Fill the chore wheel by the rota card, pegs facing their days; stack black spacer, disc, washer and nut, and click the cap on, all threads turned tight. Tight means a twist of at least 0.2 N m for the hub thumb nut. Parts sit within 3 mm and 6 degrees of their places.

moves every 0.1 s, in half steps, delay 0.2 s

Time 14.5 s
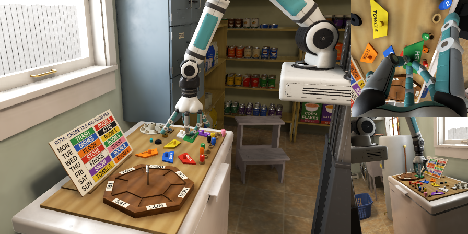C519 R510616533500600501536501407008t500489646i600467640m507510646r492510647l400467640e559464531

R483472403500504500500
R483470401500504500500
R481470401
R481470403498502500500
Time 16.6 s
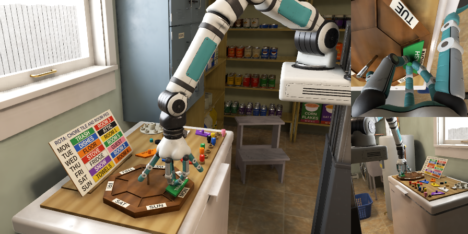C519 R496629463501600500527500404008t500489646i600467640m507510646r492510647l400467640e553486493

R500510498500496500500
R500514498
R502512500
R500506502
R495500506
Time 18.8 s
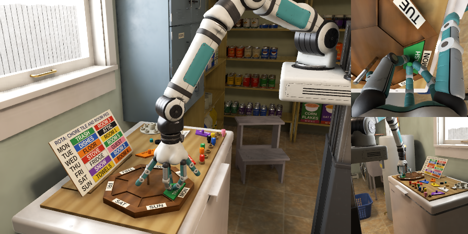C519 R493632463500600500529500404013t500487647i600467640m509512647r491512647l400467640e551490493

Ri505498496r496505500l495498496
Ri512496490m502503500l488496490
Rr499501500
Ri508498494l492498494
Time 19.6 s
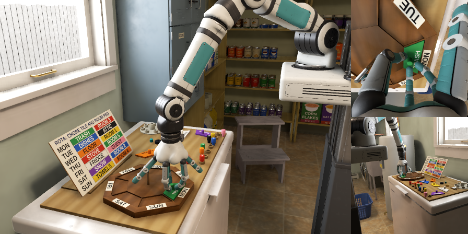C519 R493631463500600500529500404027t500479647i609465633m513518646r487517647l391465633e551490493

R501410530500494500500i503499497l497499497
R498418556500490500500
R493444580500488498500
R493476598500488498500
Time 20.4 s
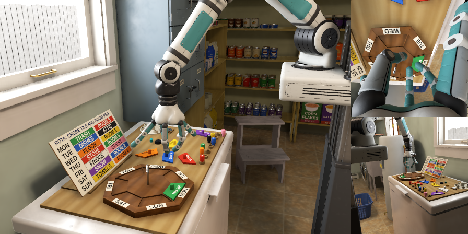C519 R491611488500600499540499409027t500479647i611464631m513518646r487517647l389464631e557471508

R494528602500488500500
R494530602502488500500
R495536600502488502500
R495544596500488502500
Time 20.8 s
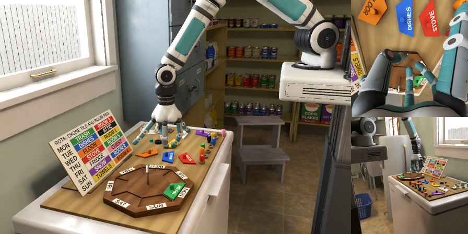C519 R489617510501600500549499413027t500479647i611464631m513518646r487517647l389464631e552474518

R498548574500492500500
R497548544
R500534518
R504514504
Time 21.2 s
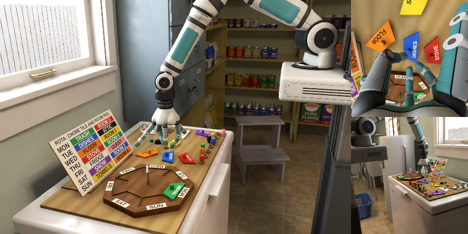C519 R488627528501600499556499417027t500479647i611464631m513518646r487517647l389464631e547480529

hold
hold
R502498502
hold
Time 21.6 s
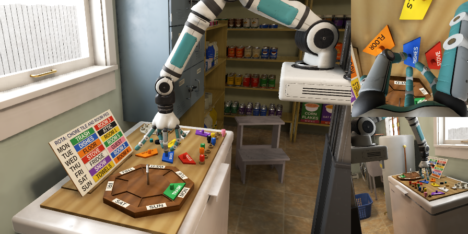C519 R488631530501600500556500417027t500479647i611464631m513518646r487517647l389464631e545483530

R502500500t500502500i501499498m499499500r501498500l499499499
R502508500t500505500m498496500r503496500
R500518502r503496500
R500522502t500505500m497496500r504495500l499500499
R502522502t500505500m497496500r504495500
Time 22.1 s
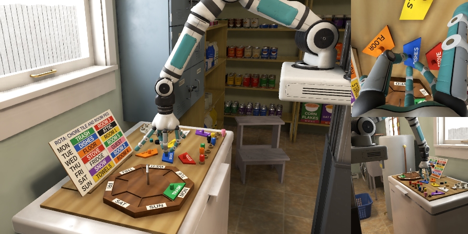C519 R488632530501600500556500417022t500482647i609464632m512516647r489515647l388463630e545484530

R504514500t500505500i504499496m497496500r504495500
Rt500505500m497496500r504495499
Rt500502500m497496500
Rt500503498m498498498r502497498
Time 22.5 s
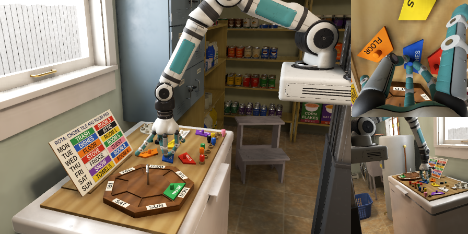C519 R488636530501600500556500417011t500487647i609464633m509512647r492511648l389464631e543488530

R502498502t500508495i502500499m496495496r504494496l501500500
R502494502t500512493i498501502m494493494r506491494l504501503
R502476500t500511493i495502504l506502505
R503454494500498500500t500511494i493502505m494492495r507491494l505502504
R505432474500494500500i494502505l503501502
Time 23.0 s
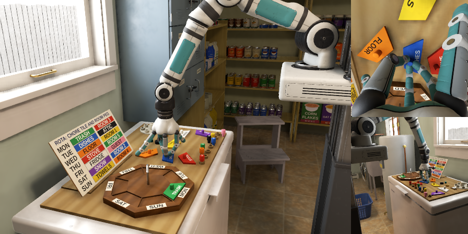C519 R488636530501600500556500417009t500488647i609465633m508511647r493509647l392465634e543488530

R512424451500488500500i494502504l502501501
R512428429500482500500i494502504
R514438415500478500500
R514444411500476500500i496501503l497499498
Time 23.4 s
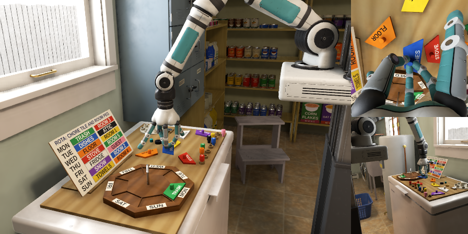C519 R488623524500600500559500420008t500488646i602467638m508511647r493509647l402468641e548478527

R516444411500476500500i496501502
R516444413498476500500
R516446413498476500500i501500499
R514454411498476500500i499501500
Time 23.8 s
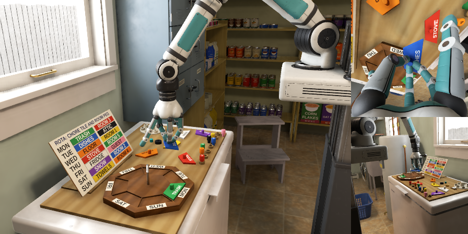C519 R491611505500600501572501431008t500488646i596469642m508511647r493509647l404469642e556470517

R514472413500476500500i497501501
R511524441500476498500
R507576473498478498500i496501502
R503602494498482500500
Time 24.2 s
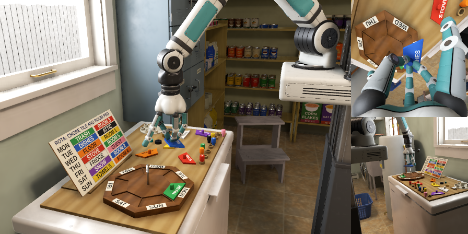C519 R494602486500600501584501445008t500488646i593470643m508511647r493509647l402468642e561466509

R502600502498488502500
R504580502500494502500
R504554502
R504526500
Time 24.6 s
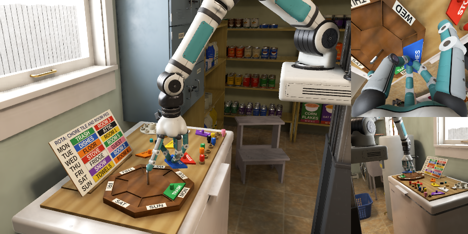C519 R494621482501600500590499457008t500488646i590471645m508511647r493509647l402468642e553478504

hold
R502498502
hold
hold
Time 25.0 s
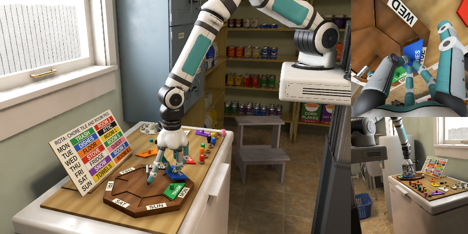C519 R494629482500600500591500458008t500488646i590471645m508511647r493509647l402468642e550483503

hold
R502502500500502500500
R500508498500504500500
R500512498
R500510500
R498504500
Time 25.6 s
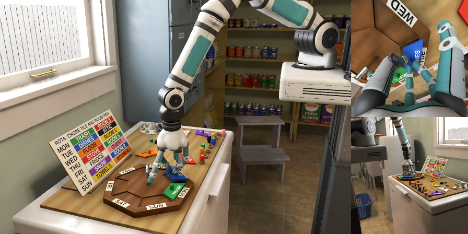C519 R494630482500600500590500457008t500488646i590471645m508511647r493509647l402468642e550484502

R496500498
R494500497
R494500497
hold
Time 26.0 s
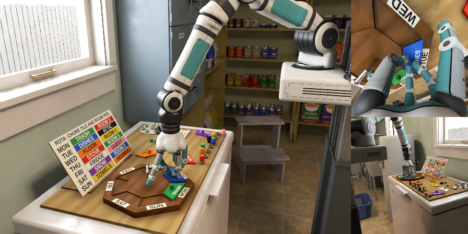C519 R493632481500600500590500456008t500488647i590471645m508511646r494509647l402468642e549486502

R500500500
R502500500
R504500502
hold
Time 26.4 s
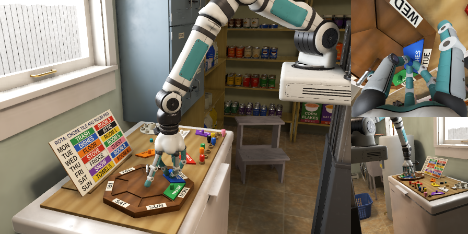C519 R492632481501600501590500456008t500488647i590471645m508511647r494509647l402468642e548487502

hold
hold
Rt500506497m497496497r503496497l499500499
Rt500501500m500499500r501500500l499500500
Rt500499500m500501500r500501500
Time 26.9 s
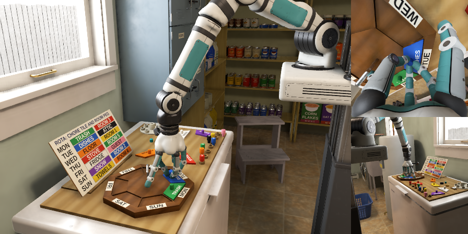C519 R492633481500600500590500456008t500488647i590471645m508511647r494509647l402468642e548487502

Rm500501500
Rt500499499m500501499r499500499
Rt500499499m501501499r499501499l501500501
Rt500495499i502500499m503504499r497504499l500500501
R502498500t500492500i512496493m505506500r494508500l493497495
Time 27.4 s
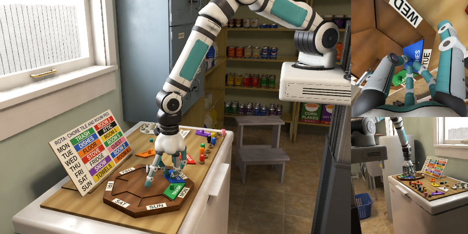C519 R492633481500600500590500456012t500487647i590471645m509512647r493511647l402468641e548487502

Ri513496492m504505500r495506500
Ri513496492m502503501l488496491
Ri512496491
Ri510497492l493498494
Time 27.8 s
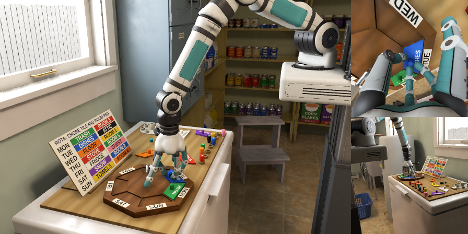C519 R492633481500600500590500456025t500480646i598468641m513517646r488516647l398467639e548487502

R504488502i508497493m499499500l496499497
R504468502l496499496
R502442500500502500500l497499497
R502420500500504500500
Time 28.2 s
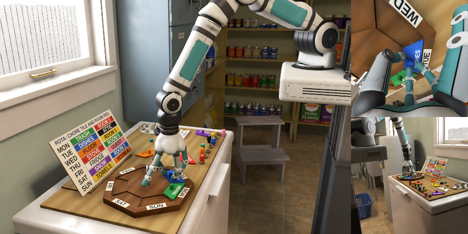C519 R493632481500600500590500456028t500478647i610464631m513518647r487518647l390464632e549486502

R502404500500514500500
R502396502500530500500
R499400510500544500500
R491406523500552500500
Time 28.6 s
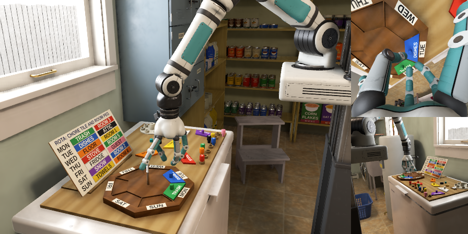C519 R492616481500600500588500452027t500478647i612463629m513517647r487518647l388463629e555476504

R483438546500556498500
R474484573500556498500
R466518591500556500500
R463528594500558500500
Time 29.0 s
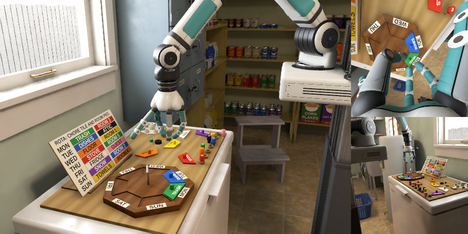C519 R490598486500600500564500423027t500478647i612463629m512517647r487518647l387463629e561465509

R463528594500558500500
R467530593500556500500
R467530593502556502500
R465528593502556502500
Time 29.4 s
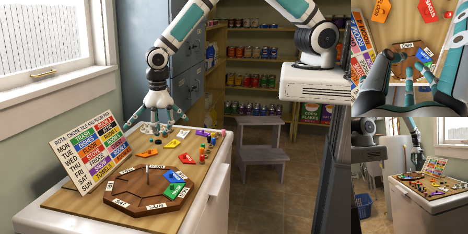C519 R482603506501600500525500403027t500478647i612463629m512517647r487518647l387463629e555470518

R465532591500556500500
R468540587500556500500
R474556569502550502500
R485576543502538502500
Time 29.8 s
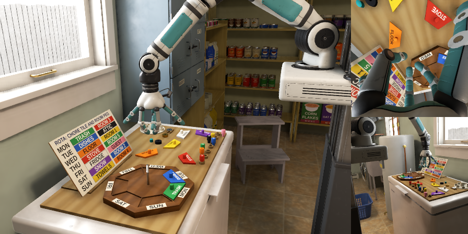C519 R474610525501600500483500401027t500478647i612463629m512517647r487518647l387463629e549478528

R496580520502524502500
R501566506
R502540502
R502516500500500500500
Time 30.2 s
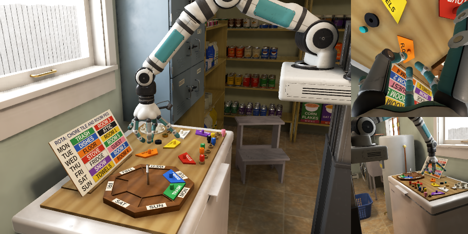C519 R470625536501600500455500411027t500478647i612463629m512517647r487518647l387463629e542490533

hold
hold
hold
hold
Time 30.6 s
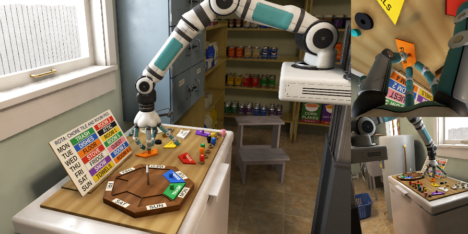C519 R470631536501600500454501411027t500478647i612463629m512517647r487518647l387463629e540494533

R504506502t500503500m498497500r502497500
R506516505t500505500m497496500r503496500
R506522505m497496500r503496500
R504522502t500505500m497496500r503496500
R504514500t500505500m497496500r503496500
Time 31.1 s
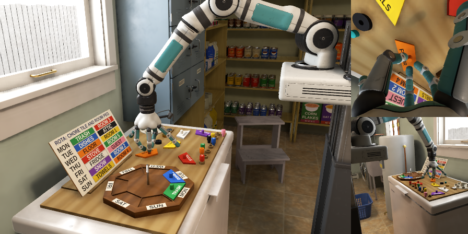C519 R470633536501600500454501411021t500482647i612463629m511515647r489515647l387463629e540496533

Rt500505500m497495500r503496500
Rt500505500m497495500r504496500
Rt500501500m499499500r504495500
Rt500503498m498497498r502498498
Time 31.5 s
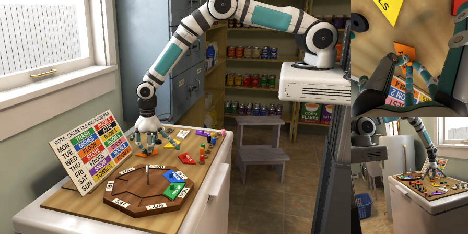C519 R470636536501600500454501411011t500487647i612463629m508511648r492511647l387463629e539498533

R502494500t500507495i497501503m495494495r504495495l503501503
R502476498t500511493i495502505m493492494r505494494l506502505
R505456491500504500500t500508495i494502505m495494495r504495496
R510444463500518500500i494502505m496494496l506502505
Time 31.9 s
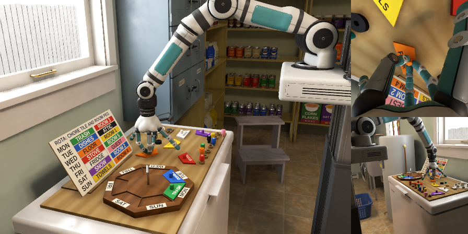C519 R470634536501600500454501411008t500488646i610464631m507510647r493510646l389464631e539496533

R516442431500536500500i494502505l506502505
R518450409500548500500t500508496i494502505m495493496r504494496l506502505
R521464402500554500500t500509495i494502504m495492495l506502504
R521476400500558500500t500510495i494502504m494492495r505493495l506502504
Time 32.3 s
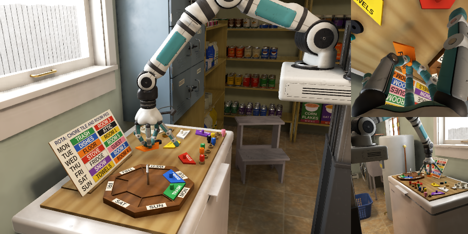C519 R472624526500600500438501421009t500488646i604466636m507510647r492510646l396466637e542489529

R521484400498558500500t500511494i495502503m494491494r506492495l505502503
R521504404498554500500i494502503l506502503
R520524416500546500500i495502503
R514540445500530500500i495502503l505501503
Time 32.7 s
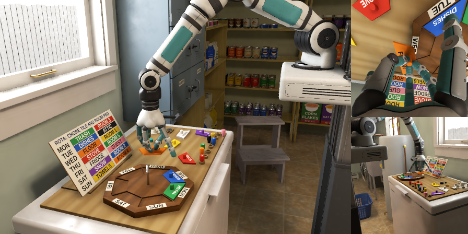C519 R476620504500600500411500454008t500488646i598468641m507510647r492510646l402468641e546484517

R507542477i495501502l505502502
R504528496
hold
R502496502
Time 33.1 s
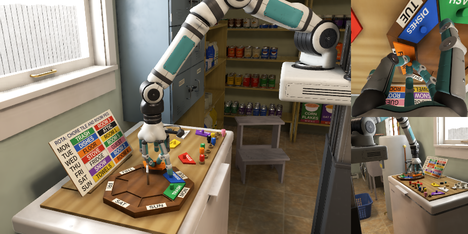C519 R479629493501600501404501471008t500488646i591470644m507510647r493510646l409470644e545489510

hold
hold
hold
R502504502
R502510500
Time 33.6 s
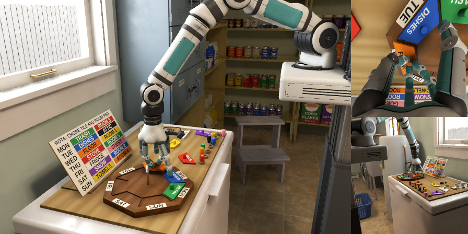C519 R478629493501600500404501471008t500488646i590471645m507510647r493510646l411471645e544490510

R502512500
R502510500
R502504498
R503500494
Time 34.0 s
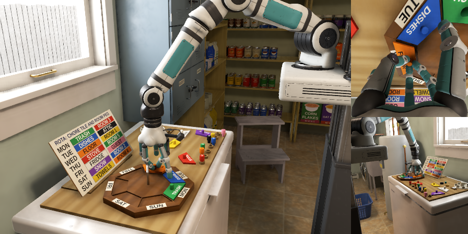C519 R478631493501600500404501471008t500488646i590471645m507510647r493510646l411471645e544492510

R501498490
R501498490t500509495i499501501m495492495r505494495
R500500496t500507496m496494496r504495496
R502502500
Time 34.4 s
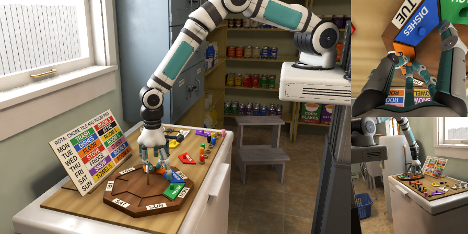C519 R478632492501600500404501470008t500488646i590471645m507510647r493510646l411471645e543493509

Rr504495497
R504500502
hold
hold
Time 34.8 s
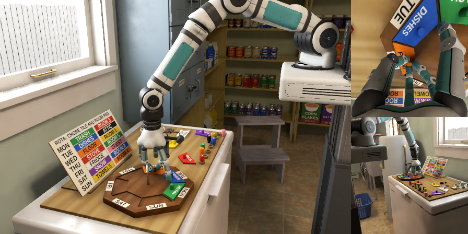C519 R478632492501600500404501470009t500488646i589471645m507510647r492510646l411471645e543493509

hold
Rt500504498m498497498r502497498
Rt500499500m500499500r500499500
Rm500501500r500501500
Rm501501500r500501500
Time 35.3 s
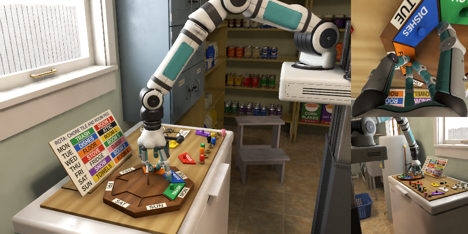C519 R478633492501600500404501470009t500488646i589471645m507510647r492510647l411471645e543493509

Rt500499500r499501500
Ri502499499m501501500r499501500l498499499
Rt500495500i503499499m503504500r497504500l497499499
Rt500493500i513496493m505506500r496506500l489496494
Ri516495490l487496492
Ri516495489l487496492
Ri511496492m501502500l489496492
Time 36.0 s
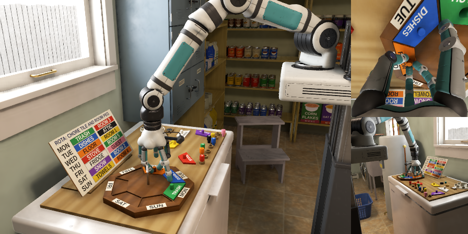C519 R478633492501600500404501470019t500482647i593470644m510514647r489514647l407470643e543493509

Ri508497493l492497494
R502488502i505498495l493497494
R502468502l495498495
R513454514500502502500i502499498l496499497
